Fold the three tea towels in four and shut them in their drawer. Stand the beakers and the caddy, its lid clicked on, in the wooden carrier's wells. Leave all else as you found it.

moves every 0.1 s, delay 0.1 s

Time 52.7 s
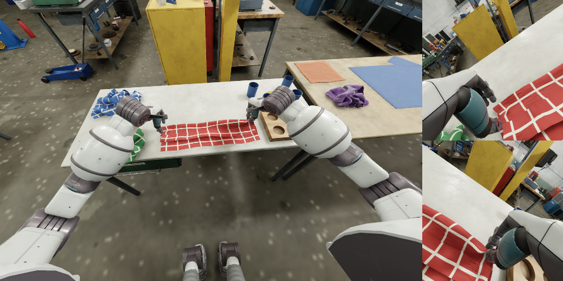C556 R552644382500600501489499599000t523546653i532565655m506561654e634611273 L433645371499600501511501401047t521476654i530410655m506409654e376627252

L501504510t500501500
L501506509
L500507508
L500508507
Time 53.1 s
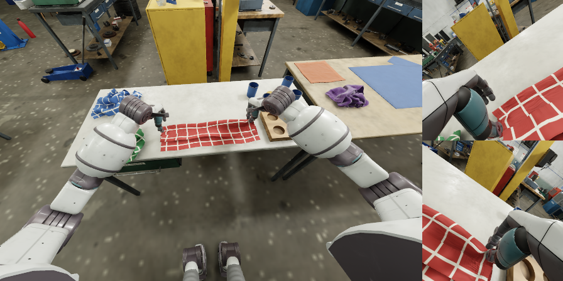C556 R552644382500600501489499599000t523546653i532565655m506561654e634611273 L434647375499600501511501401054t521480653i530405654m506405654e378627255

L499509505
L500510504
L500510503
L500511502
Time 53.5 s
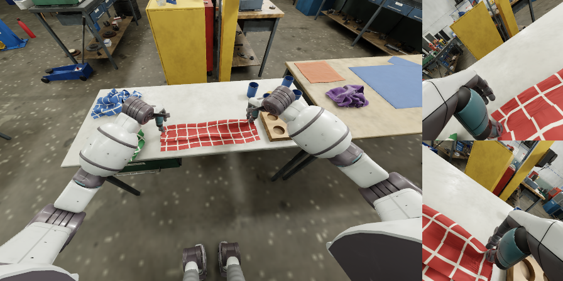C556 R552644382500600501489499599000t523546653i532565655m506561654e634611273 L433650377499600501511501401054t521480653i530405654m506405654e379628255

L500511501
L500510500
L500508500
L500506500
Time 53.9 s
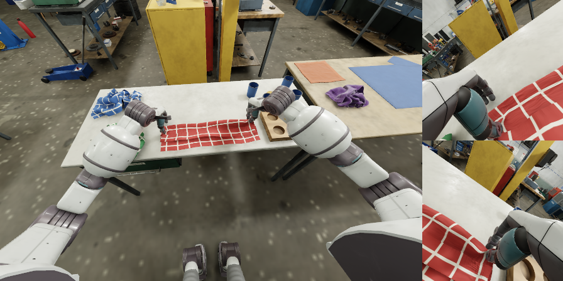C556 R552644382500600501489499599000t523546653i532565655m506561654e634611273 L434655378500600501511501401054t521480653i530405654m506405654e380629254

L500504501e498499500
hold
hold
L500502500t501499500
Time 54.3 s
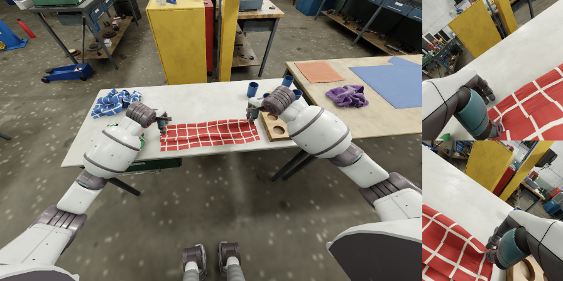C556 R552644382500600501489499599000t523546653i532565655m506561654e634611273 L433656378499600501511501401054t521480653i530405654m506405654e379629254

L500502499t501496500i500504500m500503500
L500502498t501494500i500505500m500505500
L500502497
L500502497i500505500m500505500
L500502497t500496500i500505500m500505500
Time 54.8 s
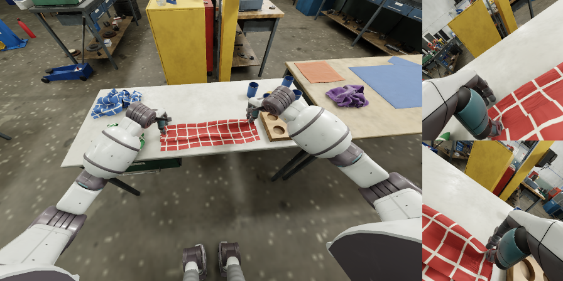C556 R552644382500600501489499599000t523546653i532565655m506561654e634611273 L434656377499600501511501401047t521476653i530409654m506409654e379629254

L500502497t500496500
L500502497i500505500m500505500
L500502497t501496500i500504500m500504500
L500502497t501496500i500505500m500505500
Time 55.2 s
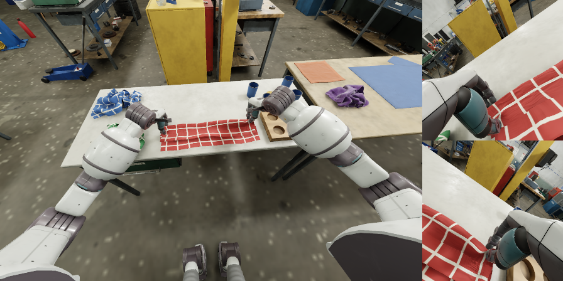C556 R552644382500600501489499599000t523546653i532565655m506561654e634611273 L434656376499600501511501401037t521472653i530415654m506414654e379629253

L500502497t501496500i500505500m500505500
L500502497500500500500t501496500i500505500m500504500
L499502497t500496500i500505500m500505500
L499502497t500496500i500505500m500505500
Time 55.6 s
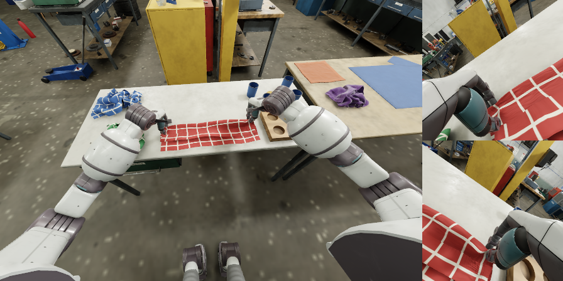C556 R552644382500600501489499599000t523546653i532565655m506561654e634611273 L434656375499600501511501401027t521468653i530421655m506420654e378629252

L500502497t500496500i500505500m500505500
L500502497t500496500i500505500m500505500
L500502497t500496500i500505500m500505500
L499502497t501496500i500506500m500505500
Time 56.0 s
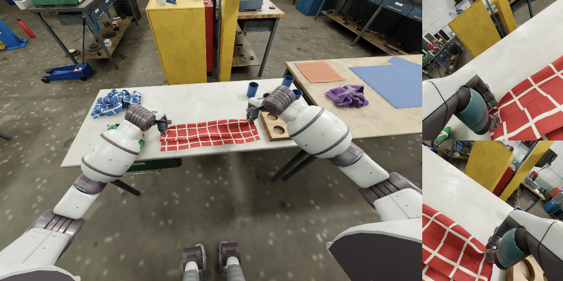C556 R552644382500600501489499599000t523546653i532565655m506561654e634611273 L434656374499600501511501401017t521463653i530426655m506426654e378629251

L500502497t500496500i500506500m500505500
L500501497t500496501i500506500m500505500
L500502497t500496501i500507500m500505500
L499502498t500495500i500507499m500506500
